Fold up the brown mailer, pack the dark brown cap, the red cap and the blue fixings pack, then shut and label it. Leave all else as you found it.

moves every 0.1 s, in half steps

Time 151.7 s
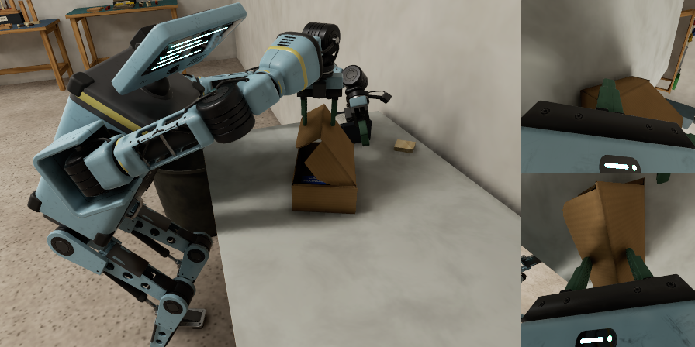C530 R531598487499600500599501484062e477567438 L568624505503567426473429434000e499596582

L484530439
L474518464
L470508487e497496526
L480502500e495496525
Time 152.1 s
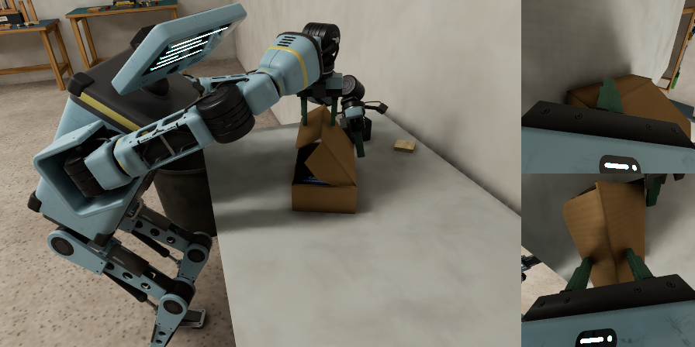C530 R531598487500600500599500484062e477567437 L563628496502567426474428435000e499598581

L492500501e495498513
hold
hold
hold
hold
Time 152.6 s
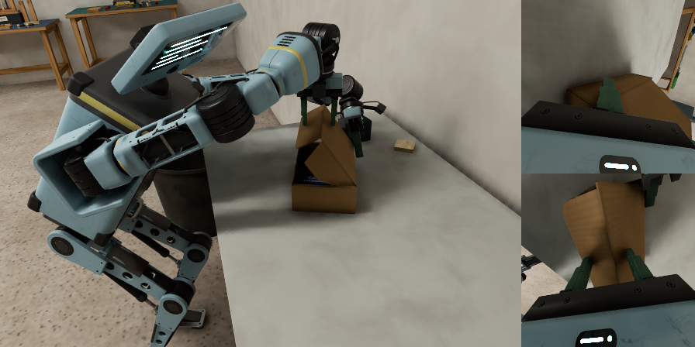C530 R531598487500600500599500484062e477567437 L562628496502567425474428435000e499598583

R508506497
R512510497
R512518499500502502500
R508526501501502506500
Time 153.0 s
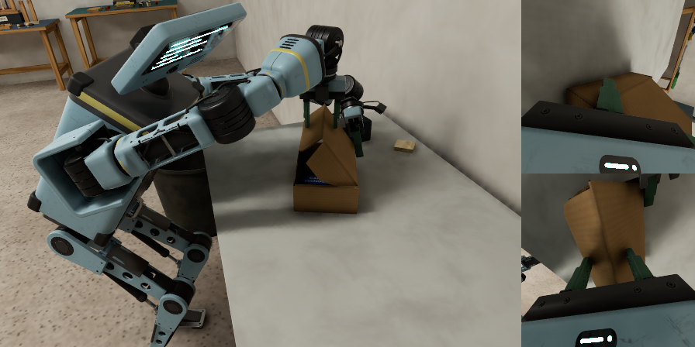C530 R533600486498600500599502483063e477568438 L562628496502567425474428435000e499597583

R500536502501500506500
R494540503
R490540501499500490500
R486536501498500476500
